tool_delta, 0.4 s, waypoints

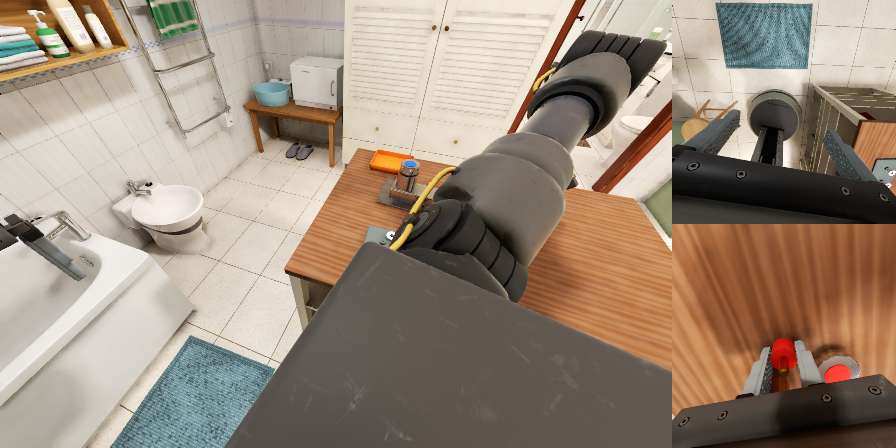R 542 525 578, 0 100 0, -41 0 -91, 29. L -354 259 121, 0 100 0, 52 0 86, 110. Base. Head -59 46. Camera 544, 0 72 70, 100 0 0

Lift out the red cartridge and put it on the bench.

R500500501500500500517 L500500500 B500500500
